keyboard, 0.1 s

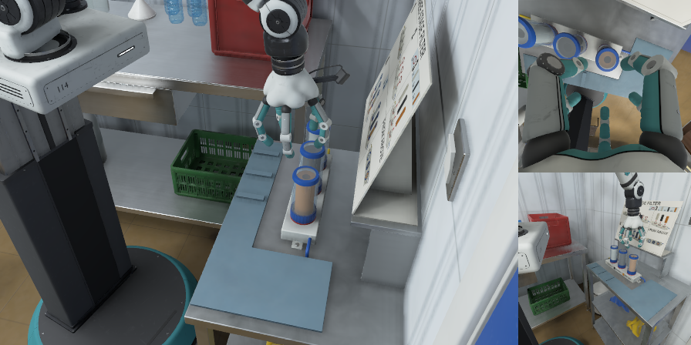R 69 554 765, 12 99 -3, -76 7 -64, 88, tips 0 -52 146, 48 -17 147, 31 42 146, -30 42 146, -49 -16 146. Base. Camera 807, 0 65 76, 100 1 0

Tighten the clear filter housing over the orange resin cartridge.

> a17 r5 w5 k1 l3 z21 thumb 0 -4 0 index 3 -1 0 middle 2 3 0 ring -2 3 0 little -4 -1 0
